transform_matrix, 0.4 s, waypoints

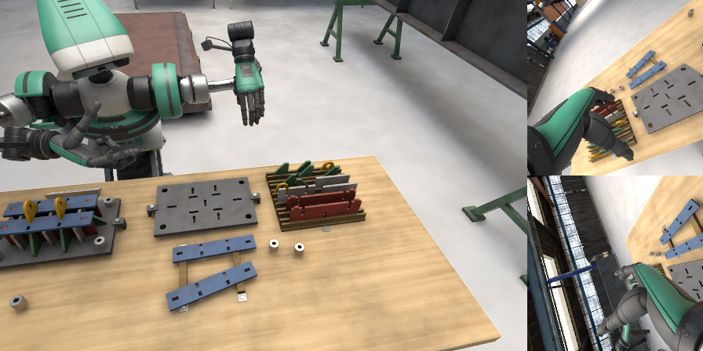R 564 108 412, -10 84 53, 63 47 -62, 96, tips 15 -12 123, 23 106 124, 6 106 125, -10 40 66, -21 39 60. L 343 424 289, 0 0 -100, -100 0 0, 96, tips 15 12 123, 21 -106 124, 4 -106 125, -13 -107 122, -28 -104 102. Base. Camera 1152 256 794, -70 21 -68, 25 97 4
right matrix: 0.768 0.632 -0.104 0.564 -0.271 0.468 0.841 0.108 0.581 -0.618 0.530 0.412; gripper: 0.096; thumb: 0.015 -0.012 0.123; index: 0.023 0.106 0.124; middle: 0.006 0.106 0.125; ring: -0.010 0.040 0.066; little: -0.021 0.039 0.060
left matrix: 0.000 -1.000 -0.001 0.343 -1.000 0.000 0.000 0.424 0.000 0.001 -1.000 0.289; gripper: 0.096; thumb: 0.015 0.012 0.123; index: 0.021 -0.106 0.124; middle: 0.004 -0.106 0.125; ring: -0.013 -0.107 0.122; little: -0.028 -0.104 0.102
base: 0.000 0.000 0.000

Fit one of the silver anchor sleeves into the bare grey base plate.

right matrix: 0.647 0.502 0.574 0.704 -0.732 0.619 0.285 -0.028 -0.212 -0.604 0.768 0.391; middle: 0.005 0.106 0.125
left matrix: 0.000 -1.000 -0.001 0.343 -1.000 0.000 0.000 0.423 0.000 0.001 -1.000 0.290
